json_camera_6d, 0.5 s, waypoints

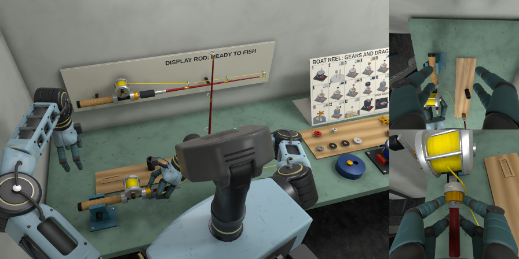R -137 217 1072, -62 73 29, -25 -53 81, 24, tips 18 -20 129, 19 21 130, -19 4 130, -19 -5 130. L -376 81 981, -1 72 70, -26 -67 69, 75, tips 18 46 131, 19 -45 131, -19 -46 131, -19 46 131. Base. Camera 995, 0 -72 -70
{"right": {"position": [-0.137, 0.217, 1.072], "rotation": [-0.748, -0.424, -0.511, -0.248, -0.535, 0.808], "gripper": 0.024, "thumb": [0.018, -0.020, 0.129], "index": [0.019, 0.021, 0.130], "middle": [-0.019, 0.004, 0.130], "ring": [-0.019, -0.005, 0.130]}, "left": {"position": [-0.376, 0.081, 0.981], "rotation": [-0.965, 0.176, -0.196, -0.263, -0.674, 0.691], "gripper": 0.075, "thumb": [0.018, 0.046, 0.131], "index": [0.019, -0.045, 0.131], "middle": [-0.019, -0.046, 0.131], "ring": [-0.019, 0.046, 0.131]}, "base": [0.000, 0.000, 0.000]}

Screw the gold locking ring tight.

{"right": {"position": [-0.136, 0.218, 1.068], "rotation": [-0.812, -0.523, -0.258, -0.209, -0.152, 0.966], "gripper": 0.010, "thumb": [0.019, 0.013, 0.112], "index": [0.019, -0.027, 0.095], "middle": [-0.019, -0.038, 0.087], "ring": [-0.019, 0.037, 0.089]}, "left": {"position": [-0.375, 0.081, 0.980], "rotation": [-0.965, 0.176, -0.196, -0.263, -0.674, 0.691], "gripper": 0.075, "thumb": [0.018, 0.045, 0.131], "index": [0.019, -0.046, 0.131], "middle": [-0.019, -0.047, 0.131], "ring": [-0.019, 0.046, 0.131]}, "base": [0.000, 0.000, 0.000]}
